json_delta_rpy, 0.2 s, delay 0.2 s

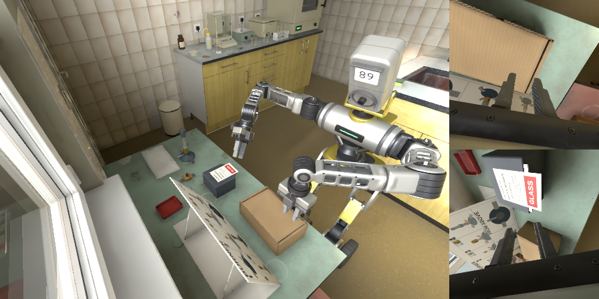R 443 -302 154, 60 33 -72, -76 -2 -65, 33. L 514 54 162, 3 -2 -100, -3 100 -2, 28. Base. Camera 962 297 831, -46 -62 -63, -78 62 -4

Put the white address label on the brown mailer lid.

{"left": {"position": {"x": 0.6, "y": 0.0, "z": 0.0}, "rotation": {"roll": -0.2, "pitch": 0.0, "yaw": -0.5}}}
